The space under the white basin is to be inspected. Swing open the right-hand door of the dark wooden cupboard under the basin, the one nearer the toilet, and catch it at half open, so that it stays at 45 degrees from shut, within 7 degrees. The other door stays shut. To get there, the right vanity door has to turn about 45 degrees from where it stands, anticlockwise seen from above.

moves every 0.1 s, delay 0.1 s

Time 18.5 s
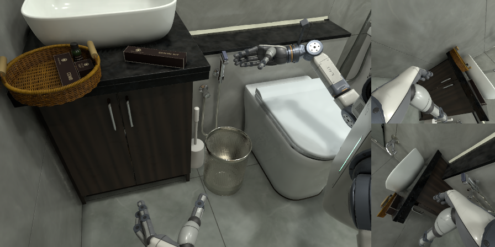C543 R551618453419514443445516582096t515488623i521606624m504606625r487607622l472604602e636638409 L493613312498512599597478505096t515512623i521394624m504394625r487393622l472396602e577635254

hold
L500501500
R500499500 L500503500
Re501504503 L500505500e500506500
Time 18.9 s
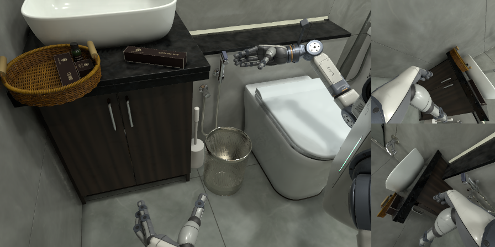C543 R551618453419514443445516582096t515488623i521606624m504606625r487607622l472604602e636638409 L493613312498512599597478505096t515512623i521394624m504394625r487393622l472396602e577635254

Re501507505 L500508500e499510499
Re501509506 L500510500e499512499
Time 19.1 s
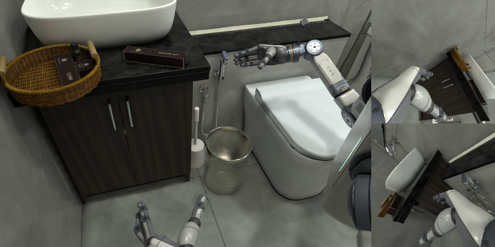C543 R551618453419514443445516582096t515488623i521606624m504606625r487607622l472604602e636640410 L493615312498512599597478505096t515512623i521394624m504394625r487393622l472396602e577638254

Re500509506 L500512500e500513500
R500499500e500510507 L500515500e500515500
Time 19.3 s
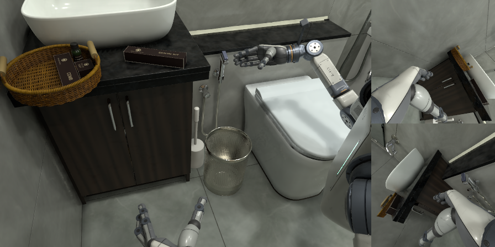C543 R551618453419514443445516582096t515488623i521606624m504606625r487607622l472604602e636642411 L493617312498512599597478505096t515512623i521394624m504394625r487393622l472396602e577640254

Re501511509 L500517500e500517500
Re501512510 L500518500e500519499
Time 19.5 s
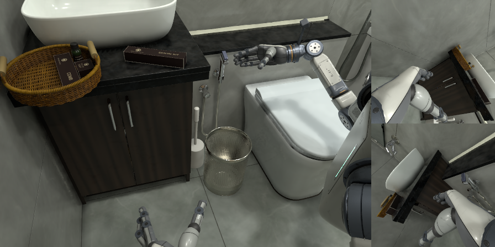C543 R551618453419514443445516582096t515488623i521606624m504606625r487607622l472604602e637644413 L493621312498512599597478505096t515512623i521394624m504394625r487393622l472396602e577644254

Re501512510 L500519500e500520499
Re501512511 L500521500e500520500
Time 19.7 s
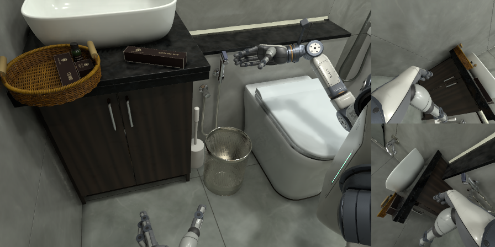C543 R551618453419515443445516582096t515488623i521606624m504606625r487607622l472604602e637647415 L493625312498512599597478505096t515512623i521394624m504394625r487393622l472396602e577649254

Re500512511 L500521500e500520500
Re500512511 L500521500e500521500
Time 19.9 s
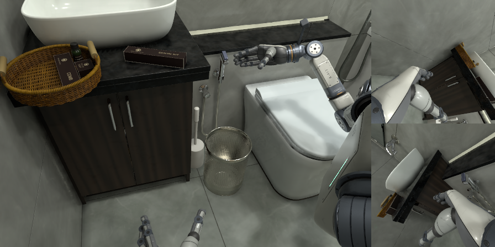C543 R551618453419514443445516582096t515488623i521606624m504606625r487607622l472604602e637650418 L493630312498512599597478505096t515512623i521394624m504394625r487393622l472396602e577653254

R500499500e500511511 L500521500e500521500
Re500510511 L500520500e500521500
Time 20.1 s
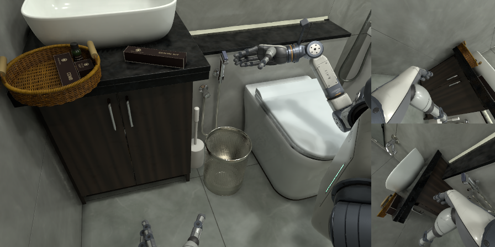C543 R551618453419514443445516582096t515488623i521606624m504606625r487607622l472604602e637652420 L493634312498512599597478505096t515512623i521394624m504394625r487393622l472396602e577658254

Re500510511 L500520500e499521500
R500500499e500509510 L500518500e499519499
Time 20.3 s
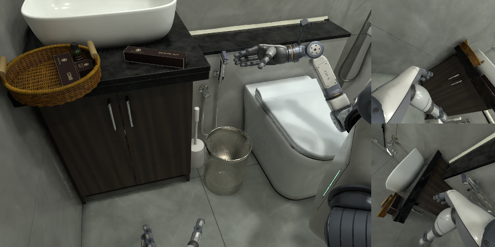C543 R551618453419515443445516582096t515488623i521606624m504606625r487607622l472604602e637654423 L493639312498512599597478505096t515512623i521394624m504394625r487393622l472396602e577662254

Re500508509 L500517500e499518499
R500500500e500507508 L500515500e500515500
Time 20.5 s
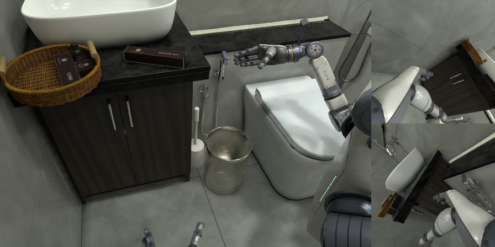C543 R551618452419515443445516582096t515488623i521606624m504606625r487607622l472604602e637656425 L493643312498512599597478505096t515512623i521394624m504394625r487393622l472396602e577667254

Re500505506 L500513500e500513500
Re500504505 L500511500e500511500
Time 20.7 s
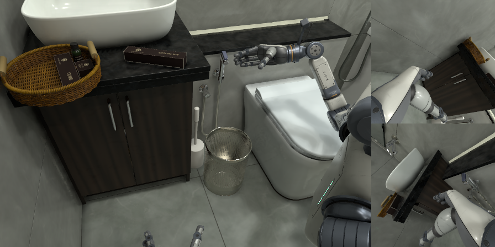C543 R551618453419515443445516582096t515488623i521606624m504606625r487607622l472604602e637657427 L493646312498512599597478505096t515512623i521394624m504394625r487393622l472396602e577669254

R500501500e500504504 L500509500e500509500
Re500503502 L500506500e500506500
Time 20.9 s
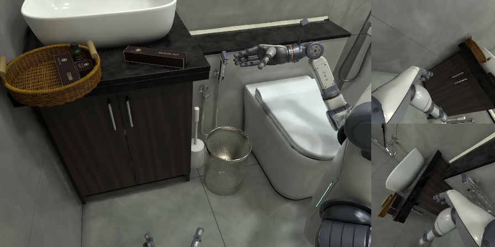C543 R551618453419514443445516582096t515488623i521606624m504606625r487607622l472604602e637658428 L493648312498512599597478505096t515512623i521394624m504394625r487393622l472396602e577672254

L500503500
hold
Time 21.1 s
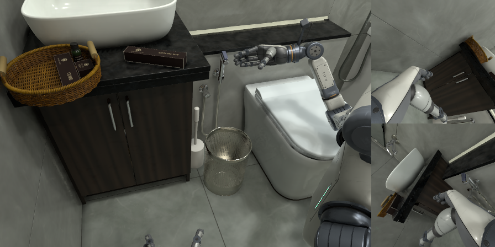C543 R551618453419515443445516582096t515488623i521606624m504606625r487607622l472604602e636658428 L493649312498512599597478505096t515512623i521394624m504394625r487393622l472396602e577672254

hold
L496502510499500501500t500489501i500511501m500512500r500512500l500509504
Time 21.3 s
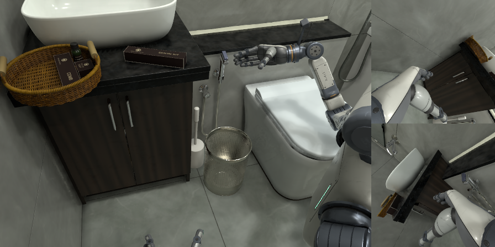C543 R551618453419514443445516582096t515488623i521606624m504606625r487607622l472604602e636658428 L493649312498512599597478505096t515512623i521394624m504394625r487393622l472396602e577672254

L492502522
L488501533498499502500t500487501i500513500m500512500r500511500l500507503
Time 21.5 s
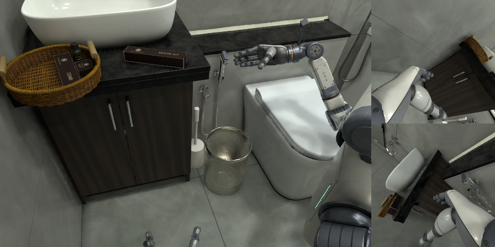C543 R551618453419514443445516582096t515488623i521606624m504606625r487607622l472604602e636658428 L491650317498513599598479505085t515503624i521404626m504403625r487403622l472403606e574673254

L485502540497498503500t500488500i500511500m500512500r500512500l501507503
L483502544497498503500t500488500i500512500m500512500r500512500l501518503
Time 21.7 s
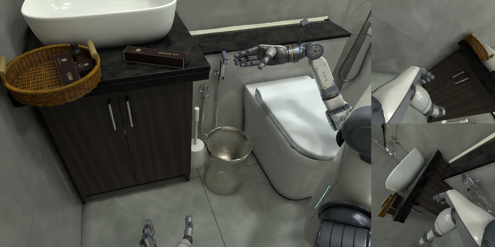C543 R551618453419515443445516582096t515488623i521606624m504606625r487607622l472604602e636658428 L487651325496516599598481507072t515497625i521411625m504409625r488408622l472406607e567674255

L481502547497498503500t500489500i500512500m500512500r500512500l500519502
L479503548496498503500t500489500i500512500m500512500r500512500
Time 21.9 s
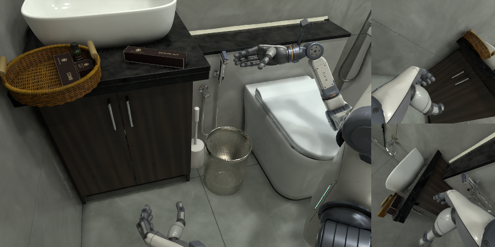C543 R551618453419515443445516582096t515488623i521606624m504606625r487607622l472604602e637658428 L483652335495518598598483508056t515489625i521418625m504417625r488417622l473420609e559676260

L479504549496498503500t500490500i500510500m500511500r500511500
L479504549497497503500t500492500i500505500m500505500r500505500l500502500
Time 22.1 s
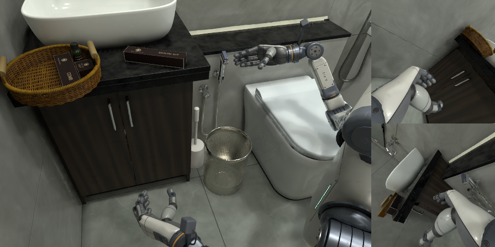C543 R551618453419515443445516582096t515488623i521606624m504606625r487607622l472604602e637658428 L477653346493521598598485510043t515483625i521426625m504425625r488424622l472424609e550678267

L479504549497497503500t500498500i500503500m500503500r500504500
L479504550496498503500t500501500i500501500r500502500
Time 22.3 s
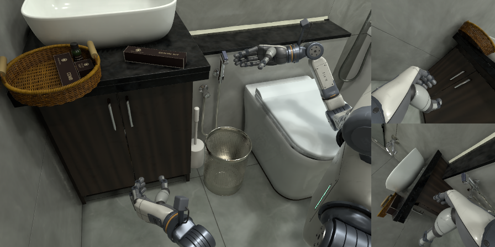C543 R551618453419515443445516582096t515488623i521606624m504606625r487607622l472604602e637658428 L472654356491523597598488512037t515480625i521428625m504427625r488426622l472425609e544680277

L479503550496498503500t500494499i500505499m500503499
L479503550496498503500t500499500i500501500m500501500
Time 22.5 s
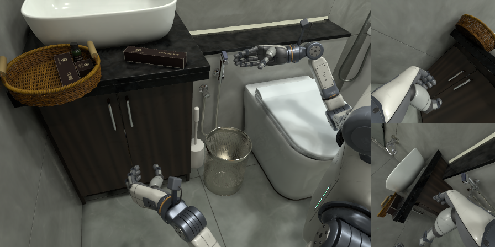C543 R551618453419515443445516582096t515488623i521606624m504606625r487607622l472604602e637658428 L467655367489526596599490514036t515480624i521429625m504428625r488428622l472426609e539680288

L480504550496498503500t500492499i500503500m500502500e483493544
L482504550496498503500t500501500i500498500m500499500e480487535
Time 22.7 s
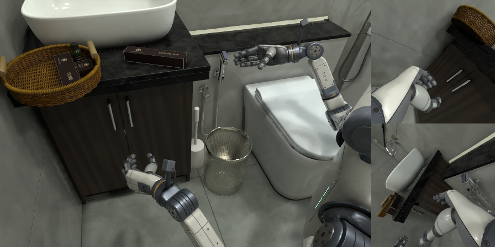C543 R551618453419515443445516582096t515488623i521606624m504606625r487607622l472604602e637658428 L462656378487528595599493515032t515477624i521430625m504429625r488428622l472426609e535678297

L483503551496498503500i500498500e476480529
L483503552496498503500m500499500e474475528
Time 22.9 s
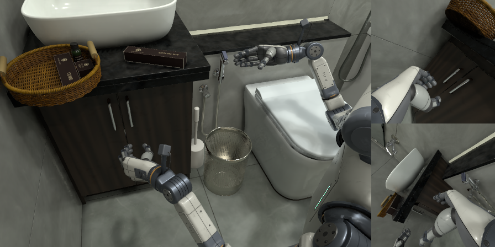C543 R551618453419515443445516582096t515488623i521606624m504606625r487607622l472604602e637658428 L457657392485532594598496517033t515477624i521429625m504428625r488428622l472426609e529674303

L484503551497498503500e476473530
R500500500 L487503544498498502500e482474528
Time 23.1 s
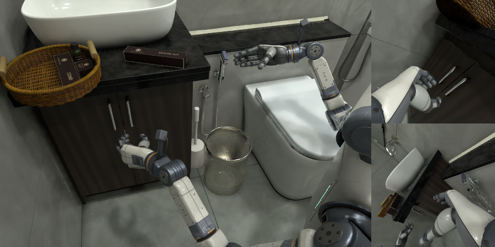C543 R551618453419515443445516582096t515488623i521606624m504606625r487607622l472604602e637658428 L454657400484533593598498518034t515478624i521429625m504428625r488428622l472426609e524668309

L490502536498499501500e490478527
L493501526e496485524
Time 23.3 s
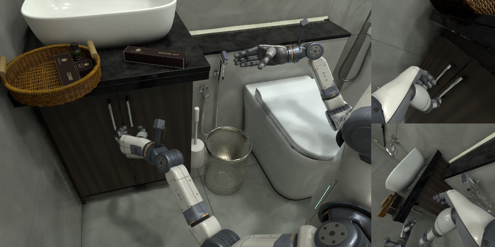C543 R551618453419515443445516582096t515488623i521606624m504606625r487607622l472604602e637658428 L451658408482534592598500519034t515478624i521428625m504428625r488428622l472426609e521663315

L496501519e500490518
L498501511
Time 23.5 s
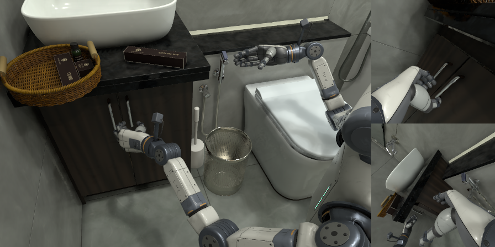C543 R551618453419515443445516582096t515488623i521606624m504606625r487607622l472604602e636658428 L450658412482534592598500519034t515478624i521428625m504428625r488428622l472426609e520660319

L499500506
hold
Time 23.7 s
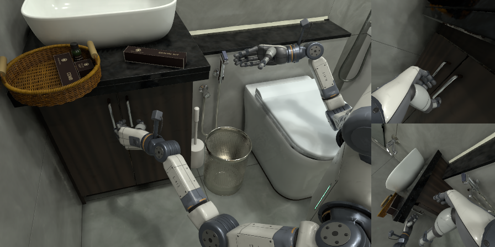C543 R551618453419515443445516582096t515488623i521606624m504606625r487607622l472604602e636658428 L450658414482534592598500519034t515478624i521428625m504428625r488428622l472426609e521659321

hold
hold
L498500506500500501500t500496500i500504500m500505500r500505500l500506500
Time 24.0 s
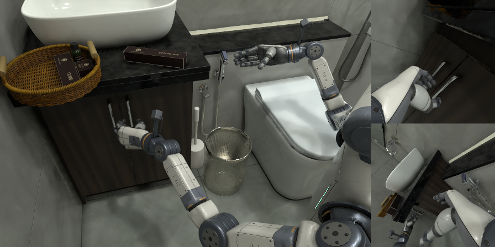C543 R551618453419514443445516582096t515488623i521606624m504606625r487607622l472604602e636658428 L450658413482534592598499519034t515478624i521428625m504428625r488428622l472426609e521659321

L496499512
L497498513t500496500i500505500m500505500r500505500l500505500
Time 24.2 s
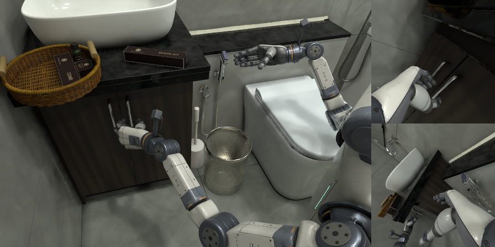C543 R551618453419514443445516582096t515488623i521606624m504606625r487607622l472604602e637658428 L449658415482534592598500519030t515476624i521430625m504431625r488431622l472429609e521658323

L498499512t500496500i500505500m500505500r500505500l500505500
L499500509i500505500m500505500r500505500l500505500
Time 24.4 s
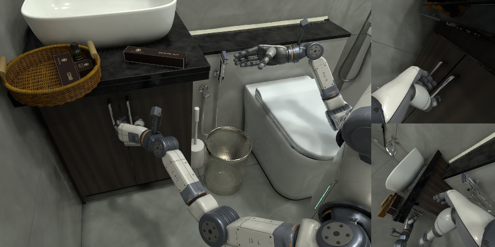C543 R551618453419514443445516582096t515488623i521606624m504606625r487607622l472604602e636658428 L448657418482534592598500519025t515474624i521433625m504434625r488434622l472432609e521656326

L499500506t500497500i500505500m500505500r500505500l501505500
Lt500496500i500505500m500505500r500505500l501505500
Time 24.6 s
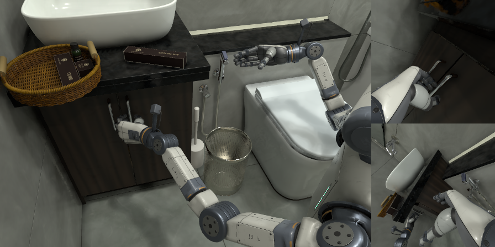C543 R551618453419514443445516582096t515488623i521606624m504606625r487607622l472604602e637658428 L448658420482534592598500519020t515472624i521437625m504437625r488437622l472435609e521655328

Li500505500m500505500r500505500l500505500
Lt500496500i500505500m500505500r500505500l500505500
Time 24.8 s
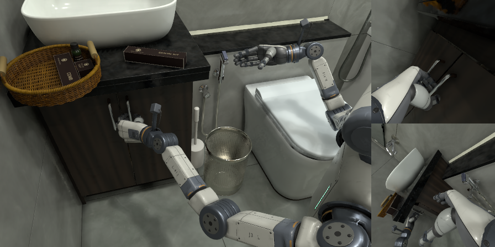C543 R551618453419514443445516582096t515488623i521606624m504606625r487607622l472604602e637658428 L448657420482534592598500519015t515469624i521440625m504440625r488440622l473438609e521654328

Lt500496500i500505500m500505500r500506500l500505500
L502501496t500496500i500505500m500500499r500506500l500505500
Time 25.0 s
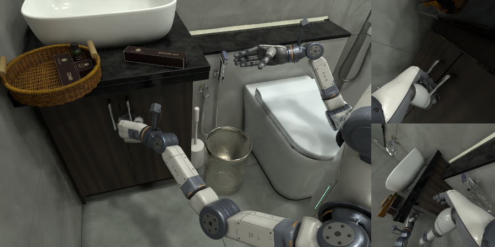C543 R551618453419514443445516582096t515488623i521606624m504606625r487607622l472604602e636658428 L448657420482534592598500519009t515467624i521443626m504443626r488444622l472442609e521654328

L504500491500498500500t500496500i500505500m500499499r500505500l500505500
L507500486500496499500t499496500i500501499
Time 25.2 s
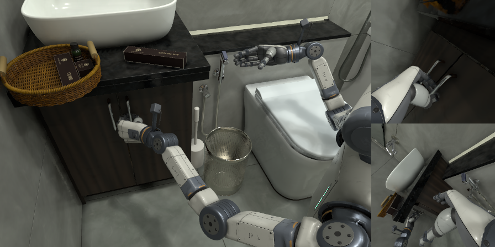C543 R551618453419514443445516582096t515488623i521606624m504606625r487607622l472604602e637658428 L448657419482534592598500520008t516465624i521443626m504442626r487447622l472445609e521656326

L510500482500495499500t499495500
L515500477501494500500t500495500e506520481
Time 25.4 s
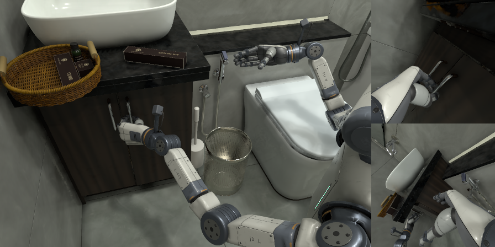C543 R551618453419514443445516582096t515488623i521606624m504606625r487607622l472604602e636658428 L450658415478535591597500523006t515463624i521442627m504442625r488449622l472447609e523660324

L517500474501492500500t500495500i500501500e503518475
L521501473500492500500t500497499i500502500m500501500l500499500e501515474
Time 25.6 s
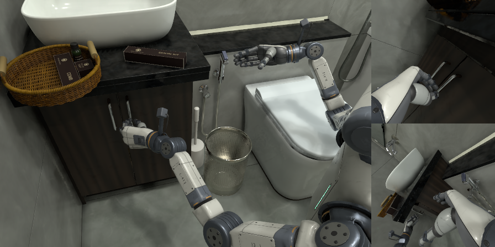C543 R551618453419514443445516582096t515488623i521606624m504606625r487607622l472604602e636658428 L453657410474534590596500528001t515460624i521445625m504442625r488449622l472447609e524664318

L524501472500492500500t501492497i500505498m500503499l501500500e500512473
L526501473501492500500t501488495i499508497m500505499l501500500e500509475
